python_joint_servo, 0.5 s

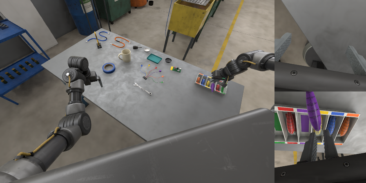R joints 69 76 -100 73 -43 -3 114, 463 -691 87, 28 -12 -95, 42 91 1, 15. L joints 37 -9 1 74 -22 -112 25, 612 161 117, 0 0 -100, 0 -100 0, 110. Torso joints 899. Base. Camera 118 -19 722, 53 -14 -84, -26 -97 0
right.servo_j([1.211, 1.319, -1.753, 1.279, -0.750, -0.060, 1.989])
right.gripper.move(0.015)
left.servo_j([0.643, -0.158, 0.023, 1.284, -0.379, -1.955, 0.430])
left.gripper.move(0.110)
torso.move(0.899)
base.move(0.000, 0.000, 0.000)

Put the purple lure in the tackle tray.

right.servo_j([1.200, 1.186, -1.765, 0.931, -0.735, -0.024, 2.198])
right.gripper.move(0.008)
left.servo_j([0.640, -0.158, 0.024, 1.289, -0.380, -1.956, 0.430])
torso.move(0.900)
